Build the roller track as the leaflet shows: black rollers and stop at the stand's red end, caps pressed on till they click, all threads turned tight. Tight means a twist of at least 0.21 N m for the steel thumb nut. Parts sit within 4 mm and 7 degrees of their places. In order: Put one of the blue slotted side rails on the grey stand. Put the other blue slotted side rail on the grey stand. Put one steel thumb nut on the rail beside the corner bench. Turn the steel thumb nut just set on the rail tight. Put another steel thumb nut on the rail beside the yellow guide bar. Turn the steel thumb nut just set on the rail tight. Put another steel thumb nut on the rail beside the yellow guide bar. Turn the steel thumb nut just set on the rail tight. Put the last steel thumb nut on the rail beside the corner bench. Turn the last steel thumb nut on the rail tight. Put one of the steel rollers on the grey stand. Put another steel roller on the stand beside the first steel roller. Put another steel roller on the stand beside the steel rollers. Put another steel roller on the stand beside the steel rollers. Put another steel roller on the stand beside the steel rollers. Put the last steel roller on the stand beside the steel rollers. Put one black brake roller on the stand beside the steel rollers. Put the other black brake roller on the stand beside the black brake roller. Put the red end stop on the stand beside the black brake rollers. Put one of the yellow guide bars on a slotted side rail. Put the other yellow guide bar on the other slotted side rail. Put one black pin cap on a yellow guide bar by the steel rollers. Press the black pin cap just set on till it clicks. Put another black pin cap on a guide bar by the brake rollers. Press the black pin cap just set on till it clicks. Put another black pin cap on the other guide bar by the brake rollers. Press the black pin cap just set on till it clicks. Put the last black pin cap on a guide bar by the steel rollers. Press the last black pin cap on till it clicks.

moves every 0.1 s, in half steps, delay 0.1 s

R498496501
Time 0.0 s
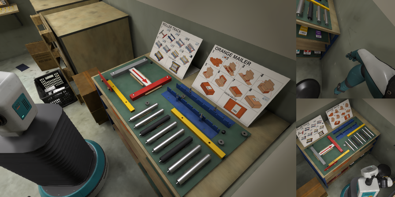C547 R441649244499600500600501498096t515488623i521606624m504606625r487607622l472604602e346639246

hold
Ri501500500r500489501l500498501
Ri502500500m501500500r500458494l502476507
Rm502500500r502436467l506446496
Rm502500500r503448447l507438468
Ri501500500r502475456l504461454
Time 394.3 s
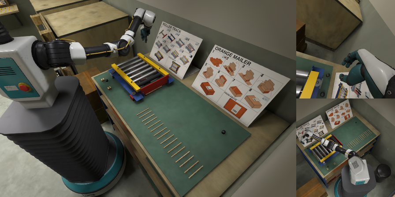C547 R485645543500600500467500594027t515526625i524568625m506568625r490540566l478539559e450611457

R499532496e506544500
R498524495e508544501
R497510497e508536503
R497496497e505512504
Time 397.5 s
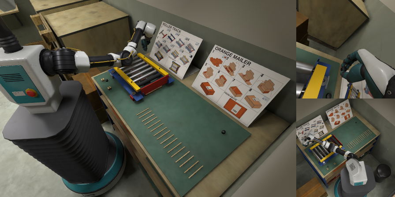C547 R484660541501600500462500593010t515536624i524560625m506560625r490540559l479540554e452628455

R493444419500462500500
R495468402499456502500r499501498l500501498
R493488400499452502500
R493506413499458502500
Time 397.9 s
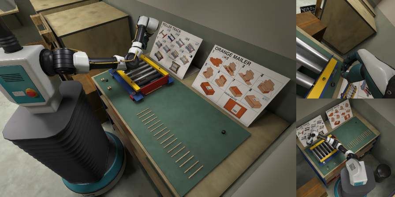C547 R484650524501600500438500578009t515536624i524560625m506560625r490541557l478541552e463626442

R494516434499468502500r500502499
R496512464499482502500
R497504486
hold
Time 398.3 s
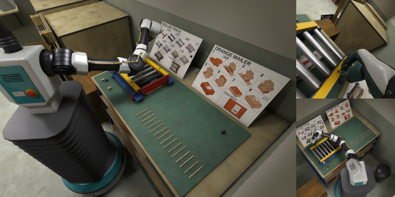C547 R483653513500600500424500564009t515536624i524560625m506560625r490543556l478542551e471623429

hold
R501514496
R503528497
R501522498
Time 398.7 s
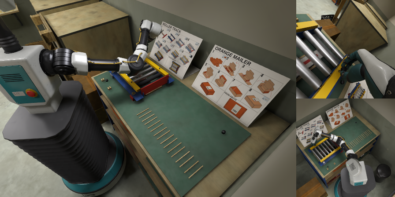C547 R483655513500600500424500565009t515536624i524560625m506560625r490543556l478542551e471623429

R499504497
hold
hold
hold
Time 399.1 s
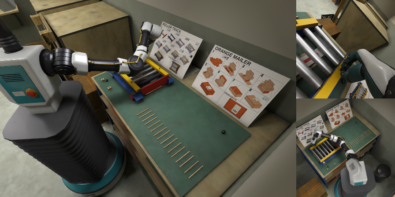C547 R483657513500600500424500565009t515536624i524560625m506560625r490543556l478542551e471624429

hold
R497500497
R496502499
R496502499498500499500
R499502497
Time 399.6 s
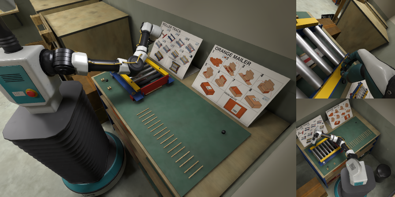C547 R483658513500600500424500565009t515536624i524560625m506560625r490543556l478542551e471624429

R499504497
R499506497
R497504497
R497502497
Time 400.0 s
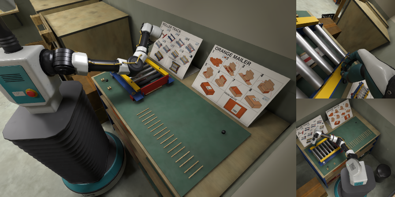C547 R483660513500600499424501565009t515536624i524560625m506560625r490543556l478542551e470625430

hold
hold
hold
Rt500508498i499495499m500496499
Rt501500500i500499500m500499500
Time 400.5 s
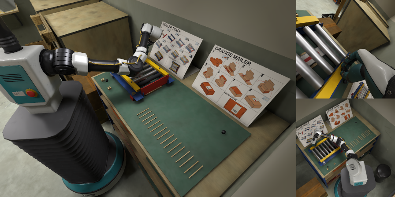C547 R483660513500600499424501565009t515536624i524560625m506560625r490543556l478542551e470626429

Rt500498500i500502500m500502500
Rt500496500i500504500m500504500
Ri500504500m500504500
Rm500503500
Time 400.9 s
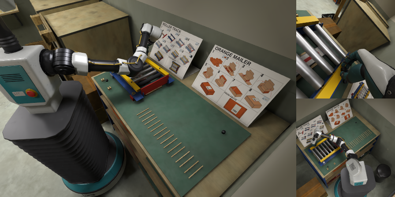C547 R483660513500600499424501565014t516533625i524562626m506562625r490543556l478542551e470626429

Rt500498500i500501500m500501500r500498504l500499503
Rt500498500
R497494497r500498507l501498506
R497490497r500500504
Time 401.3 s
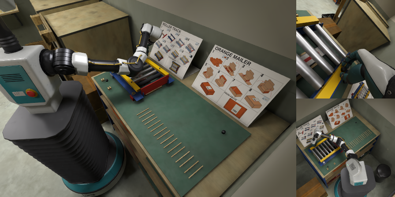C547 R483660513500600499424501565020t515530625i524565626m506565625r490541559l478541553e470626429

R497486497503500499500r500500504l500500503
R496484499r500500502l500500502
R497484497r500500502l500500502
R496484499r500500502
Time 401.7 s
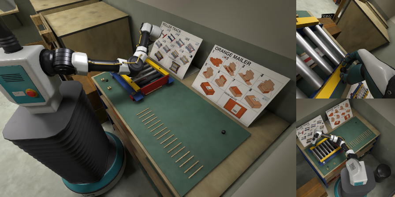C547 R483659513501600500424501565020t515530625i524565626m506565625r490541564l478540558e471625429

R499484497
R497486497r500499501
Rr500499501
hold
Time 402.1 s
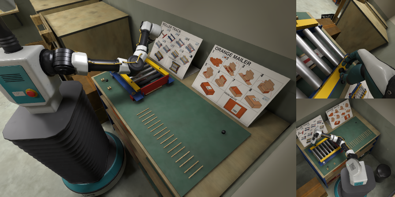C547 R483656513501600500424501565020t515530625i524565626m506565625r490541565l478540559e471624429

hold
Rt500506500i500494500m500495500
hold
Rt500506500i500493500m500495500
Rt500506500i500493500m500495500
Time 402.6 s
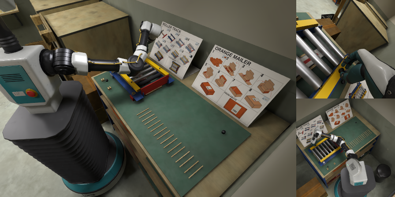C547 R483656513501600500424501565013t515533625i524561626m506561625r490540566l478540559e471624429

Rt500505500i500493500m500495500
Rt500505500i500493500m500495500
Rt500505500m500495500
Rt500503500m500497500
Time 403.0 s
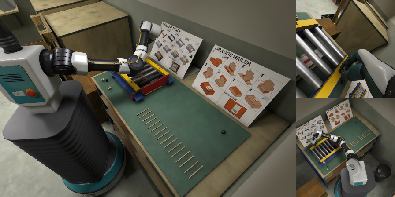C547 R483656513501600500424501565000t515539625i524553626m506556625r490540566l478540559e471624429

R499498497t501511496i498494498m500495498r500500499
R499502497t502522490i496489495m499491495r500500497l501500498
R498506499t503525489i496488494m499490494
R497510497t502518492i497490495m499493496r500500497l501501497
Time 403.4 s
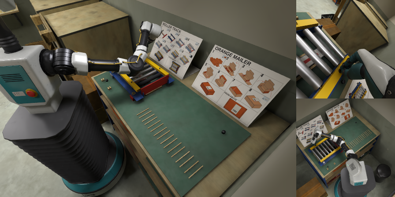C547 R483657513501600500424500565000t515544624i524550626m506552625r490540565l479540559e471624429

R499512497t502510496i499492497m500497498r500500497
R499514497t501505499i499494499m500499500r500500497l500500498
R499516497r500501498l500500498
R499518497t501505498l500500499
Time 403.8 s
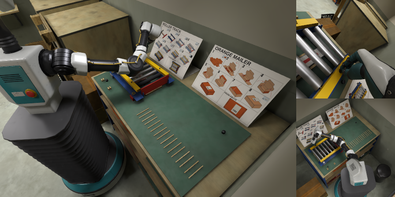C547 R483657513501600501424500565000t515545624i524550626m506551623r490540561l479540556e471624429

R498520499r500501501l500500501
R498522499
R498524499
R499526497r500500501
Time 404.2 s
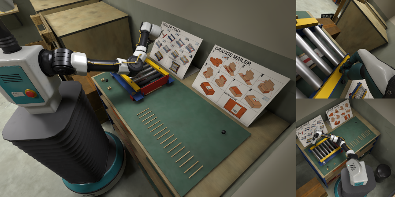C547 R483657513501600501424500565000t515543624i524549625m506550623r490541561l479540556e470625429

R500500500500500500500l500499501
hold
R500502500499500502500t501507498
Rt501509497i499495498m500499500
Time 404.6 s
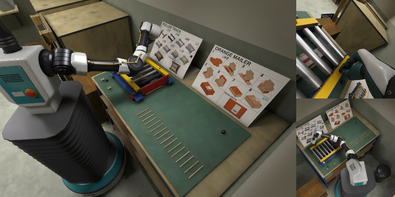C547 R483657513501600501424500564000t515543624i524549625m506550623r490541562l478539557e471624429

Rt501510497
Rt501511496i498494497m500498499l501501499
R497504497t501506498i499499499m500500501
R497508497498500499500
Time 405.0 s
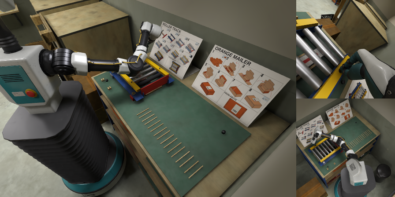C547 R483657513500600501424500565000t514543624i524548625m506551624r490541562l479539557e471624429

R499514497i499498499l500500501
R499516497t502508497m500499500
R499518497t501508498i499497499
R501520498m500500501
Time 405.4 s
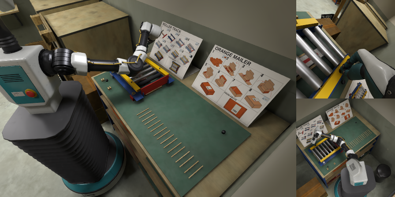C547 R483657513501600501424500564000t514543624i523548625m506550623r490541562l479540557e471624429

R501522498
R501524498
R501526498
R501530498
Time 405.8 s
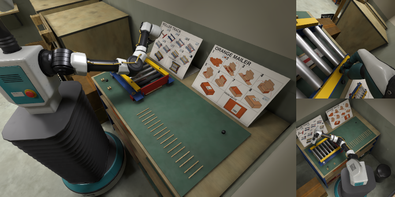C547 R483657513501600501424500564000t514543624i523549625m506550623r490541562l479540557e471625429

R501532498
R500536500
R500538500
R499500502497500501500
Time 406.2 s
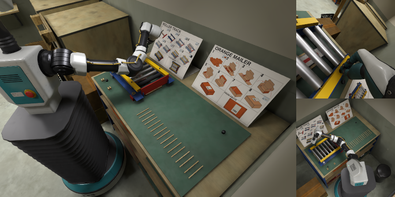C547 R483657513501600502424500564000t514543624i523549625m506550623r490541562l479540557e470625429

hold
Rt501506498i499498499
R497502497r500500501
Rt501507498
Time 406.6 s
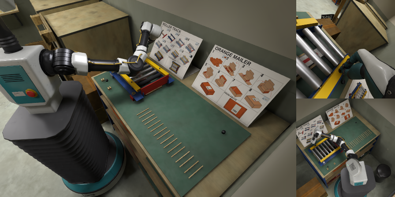C547 R483657513500600501423500564000t514543624i524549625m506551624r490541562l479540557e471624429

Rt502508497i499497499m500498499
R498492495t502507497i500499499m500499499
R499468496498502499500t501499499i501507501m500505500l500499501
R505454504500510500500t501488500i502513501m500513501r499500502
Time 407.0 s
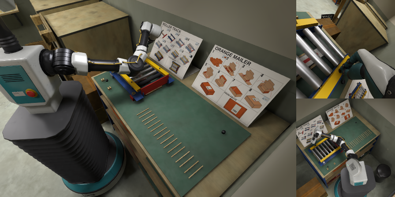C547 R483656513501600500424500565000t514543624i523549625m506551624r491541563l479540557e471624429

R519464519500528500500t501483500i501517501m500515501l500500502
R531488532499542502500i500515499m500512501l500500502
R535502538499548502500r500499501
R537508539498548499500
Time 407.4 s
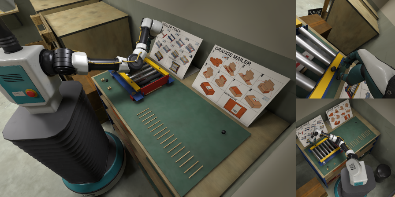C547 R488651518499600500440500580023t515528624i524565626m506566625r490541565l478539559e470623432

R536508536499544497500
R528506529501536498500
R512500513501520498500
hold
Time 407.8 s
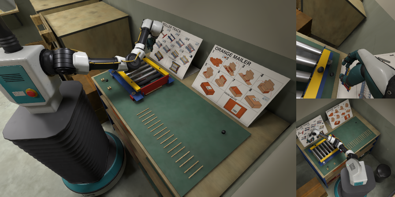C547 R495653525499600499466501594027t515526624i524568626m506567625r490540566l478539560e466625438

hold
hold
R499528497
R499560497
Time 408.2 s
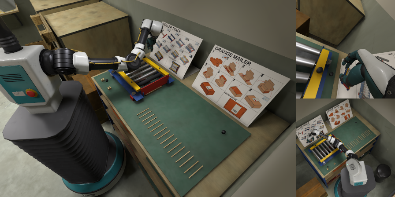C547 R496654525500600499467501594027t515526624i524568626m506567625r490540566l478539560e466626439

R497582497502500501500
R497584497
R497582497
R497574497
